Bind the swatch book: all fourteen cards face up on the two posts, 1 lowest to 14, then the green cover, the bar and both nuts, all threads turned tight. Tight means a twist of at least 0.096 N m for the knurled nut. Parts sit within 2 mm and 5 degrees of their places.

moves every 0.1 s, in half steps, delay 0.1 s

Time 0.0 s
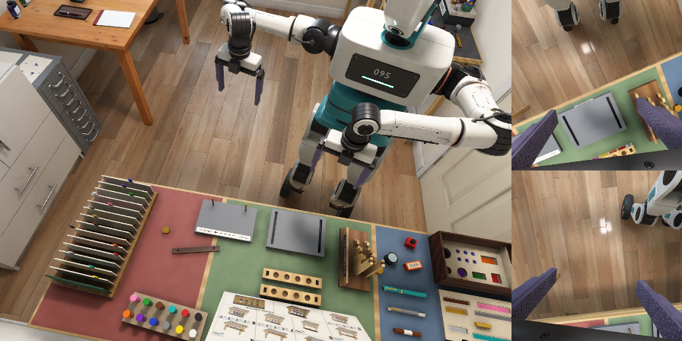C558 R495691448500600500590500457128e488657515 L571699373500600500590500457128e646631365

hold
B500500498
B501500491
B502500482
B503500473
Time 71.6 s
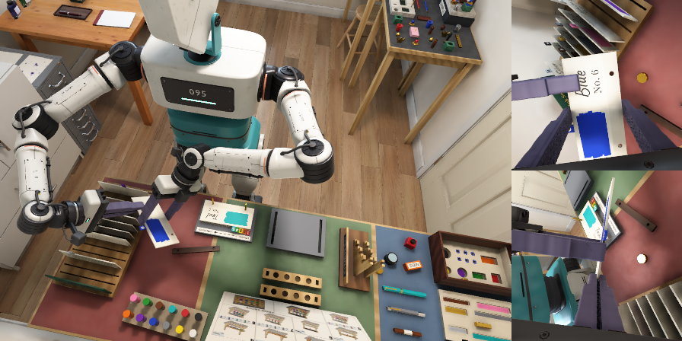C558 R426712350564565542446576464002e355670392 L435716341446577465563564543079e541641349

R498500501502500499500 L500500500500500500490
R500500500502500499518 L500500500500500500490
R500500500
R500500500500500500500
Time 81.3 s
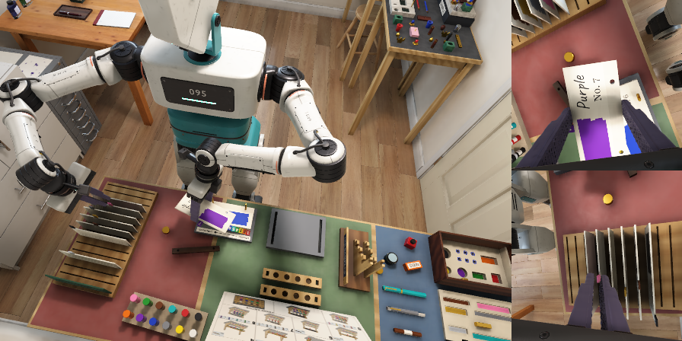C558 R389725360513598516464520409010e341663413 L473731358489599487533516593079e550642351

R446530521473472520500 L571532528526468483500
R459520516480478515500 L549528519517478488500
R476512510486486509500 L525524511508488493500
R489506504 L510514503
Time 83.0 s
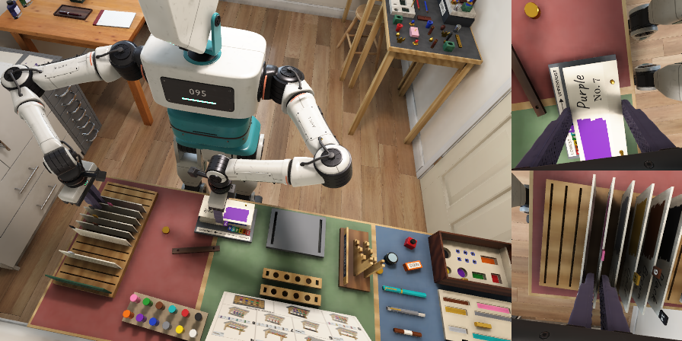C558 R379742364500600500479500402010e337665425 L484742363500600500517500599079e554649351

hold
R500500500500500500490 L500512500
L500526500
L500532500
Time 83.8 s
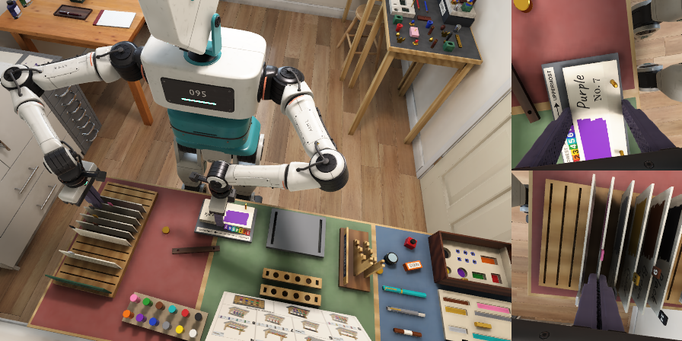C558 R379742364500600500480500402002e337664425 L484749363500600500517500599093e552653350

hold
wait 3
R500480500 L500482500
R500456500 L500462500
R500422500 L497438499498502501500
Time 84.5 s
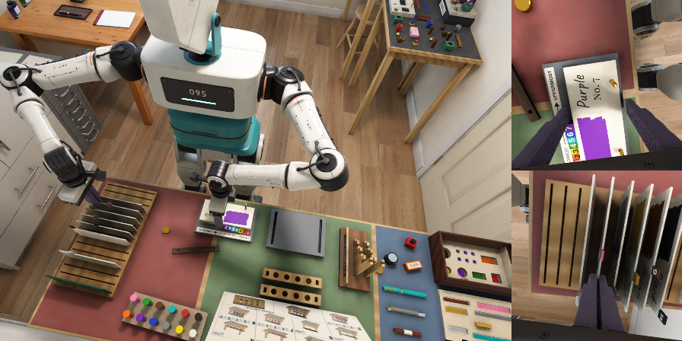C558 R379739364500600500480500402002e337663426 L484747363500600500517500599093e553650351

R502396499 L492424494494506502500
R508392497504504499500 L478432486489512506500
R520408495511508494500 L463450479484520510500
R538442489521518487500 L450462471479528513500
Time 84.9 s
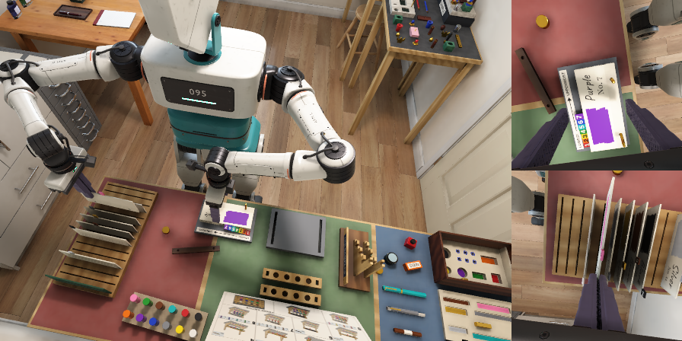C558 R381717364501600501477502403002e337659422 L481732361496600494523507597093e554643352

R558476484528526482500e523496431 L441464465476532517500e485478501
R571496480533532478500e528502429 L439462464474534517500e488478502
R575502478534536476500 L440460466474534517500
R577502478534536476500 L438460466474534517500
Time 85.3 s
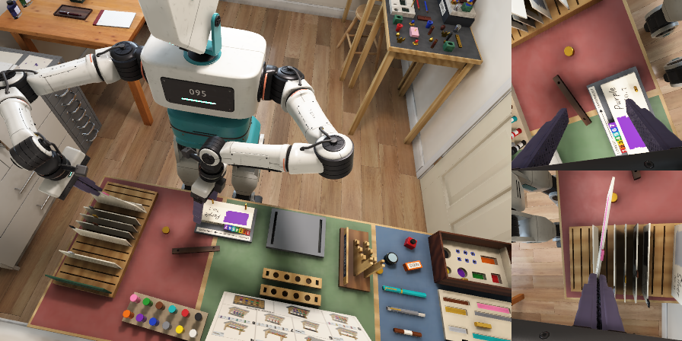C558 R394712360518596522460527412002e343659407 L468724353481596479544528585093e551638352

R579502477534536476500 L438460466474534517500
R578502475534536476500 L438460466474534517500
R576500474534534476500 L438462466475534519500
R574498475532534476500 L436472467477532519500
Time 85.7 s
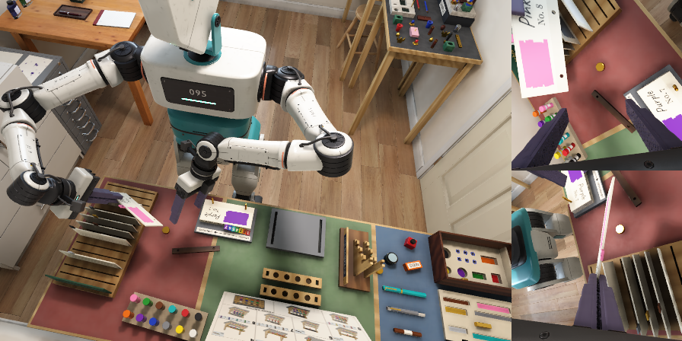C558 R409712356540584537448554434002e349663398 L456716347465588469558547567093e551638352

R570498476530532477500 L436484467478528516500e490510495
R552500480523524481500 L449492475482520510500
R532500487513516489500 L467498484489514506500
R515500495505508496500 L487500492
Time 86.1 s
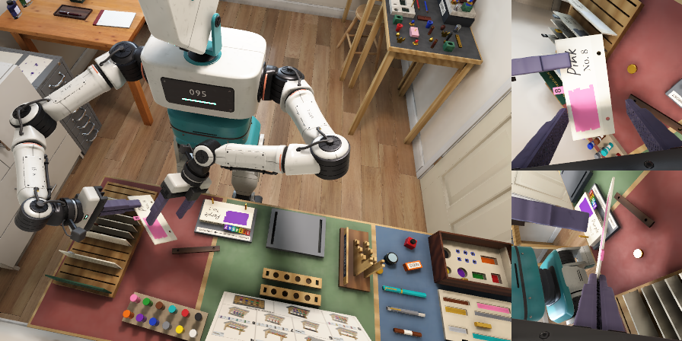C558 R424712350562565543446576462002e355670392 L442712339448578465564563544093e549640351

L497500499
R500500500
R498500501500500500500
hold
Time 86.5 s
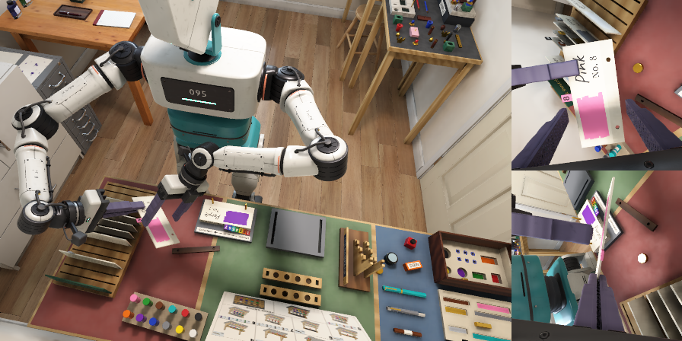C558 R426712350564564542446577465002e356670392 L441712339447577465564564542093e549640351

R500500500
L497504499501500502500
L492512494
L489520491
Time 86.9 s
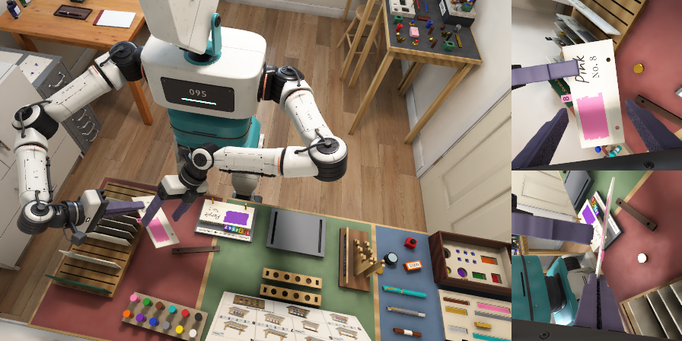C558 R426712350564564542446577465002e356670392 L440713338446577465564564542093e548641350

L487520492498498501500
L489514493498498501460
L495506498500500500460
L500502500500500500460
